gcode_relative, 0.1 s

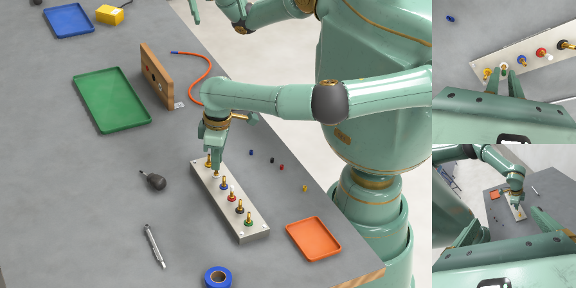R 303 -329 343, 32 82 -48, 94 -35 2, 110. L 453 -129 73, 0 0 -100, 72 70 0, 19. Camera 1263 975 1238, -46 -63 -63, -81 58 1

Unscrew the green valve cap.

T2 G91 G1 X0.3 Y0.0 Z0.4 A0.0 B0.0 C-12.1 S19.1
